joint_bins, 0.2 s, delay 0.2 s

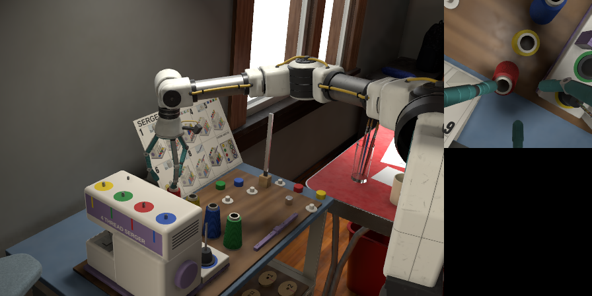R joints 83 39 -91 72 86 -83 -43, 691 -310 937, 0 1 -100, 24 97 1, 62, tips 0 -38 199, 33 19 199, -32 18 200. Torso joints 430. Base. Camera 67 786 1668, 35 -83 -44, -91 -41 4

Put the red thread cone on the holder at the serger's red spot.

127 128 128 127 128 129 128 91 128 128 128 128 128 128 128 128 128 128 128 128 128
